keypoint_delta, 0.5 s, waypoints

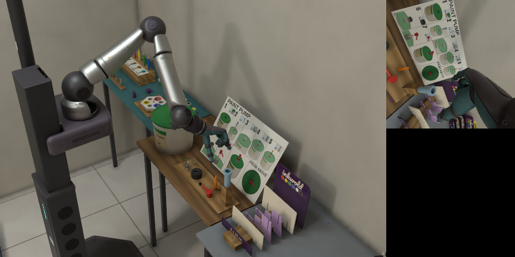R 102 1167 1488, 40 85 -35, 66 0 75, 62, tips 15 -7 124, 15 96 125, 6 44 75, -10 40 66, -21 38 60. Base. Camera 1439, 0 58 82, 100 0 0

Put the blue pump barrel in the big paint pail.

R527550496517501519482501481t500518501i500484500m500500500r500500500l500500499 B500500500
